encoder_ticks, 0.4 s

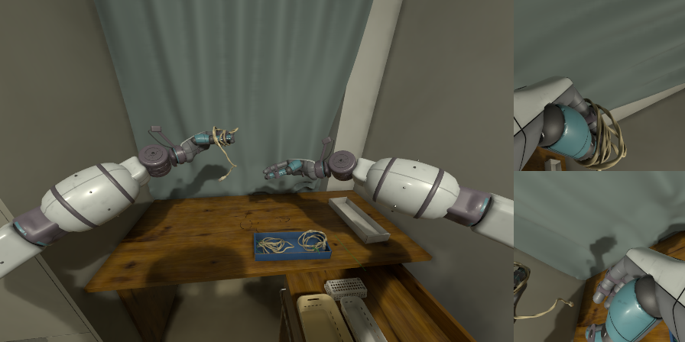R joints 98 52 -80 96 127 -32 50, 767 -49 495, -23 95 -21, 95 17 -27, 34, tips 21 31 153, 30 85 155, 6 85 154. L joints 81 51 -53 98 132 -18 42, 796 102 629, -4 -99 15, -100 4 0, 0, tips 22 -51 155, 31 -63 155, 6 -58 153. Torso joints 521. Base. Head 0 24. Camera 177 0 770, 91 0 -41, 0 -100 0
3163,2636,1139,3144,3494,1689,2614,34,21,31,153,30,85,155,6,85,154,2972,2630,1440,3164,3550,1838,2528,0,22,-51,155,31,-63,155,6,-58,153,521,0,0,2048,2049,2321

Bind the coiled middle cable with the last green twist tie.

3028,2510,1314,3033,3630,1619,2386,34,21,31,153,30,85,155,6,86,154,3038,2655,1401,3168,3521,1814,2584,0,23,-73,147,29,-52,150,6,-56,151,521,0,0,2048,2049,2322
